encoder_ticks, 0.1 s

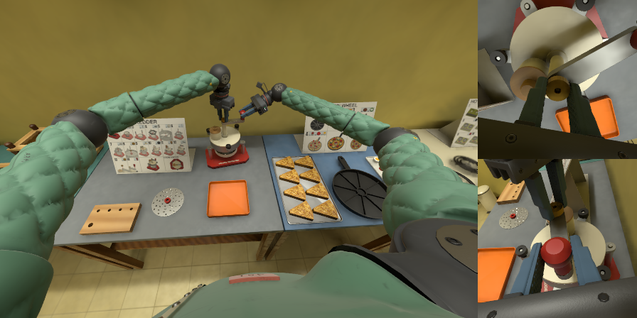R joints 61 51 -63 89 -48 62 -73, 843 -216 282, -2 91 -42, 100 2 0, 31. L joints 81 13 -82 81 -100 94 -157, 843 -116 268, 0 0 -100, -70 -72 0, 25. Torso joints 780. Base. Head -14 47. Camera 144 -24 737, 65 -16 -74, -24 -97 0
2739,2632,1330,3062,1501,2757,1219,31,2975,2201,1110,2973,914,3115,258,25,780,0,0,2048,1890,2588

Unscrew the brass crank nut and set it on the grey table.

2740,2632,1330,3061,1501,2758,1219,30,2970,2201,1118,2974,909,3121,450,0,780,0,0,2048,1890,2587
